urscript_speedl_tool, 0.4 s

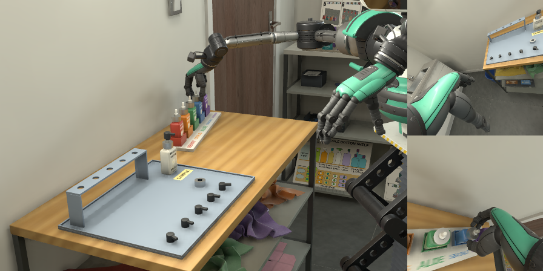R -42 534 1856, 1 100 0, -67 1 75, 33, tips 15 24 124, 24 71 126, 7 72 125, -10 41 57, -22 41 51. L 272 362 981, 0 100 0, 99 0 16, 96, tips 15 12 123, 21 -106 124, 4 -106 125, -13 -107 122, -28 -104 102. Base. Camera 636, -1 34 94, 100 3 0

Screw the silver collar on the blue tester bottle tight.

speedl(in_tool([0.001, 0.000, 0.000, -0.01, 0.00, -1.31]), a=5) # right
rq_move(158) # right
set_thumb([0.000, 0.000, 0.000]) # right
set_index([-0.002, 0.000, 0.000]) # right
set_middle([0.000, 0.000, 0.000]) # right
set_ring([0.000, -0.003, 0.012]) # right
set_little([0.002, -0.001, 0.010]) # right
speedl(in_tool([0.000, 0.000, 0.000, 0.00, 0.00, 0.00]), a=5) # left
rq_move(0) # left
set_thumb([0.000, 0.000, 0.000]) # left
set_index([0.000, 0.000, 0.000]) # left
set_middle([0.000, 0.000, 0.000]) # left
set_ring([0.000, 0.000, 0.000]) # left
set_little([0.000, 0.000, 0.000]) # left
set_base([0.000, 0.000, 0.000])
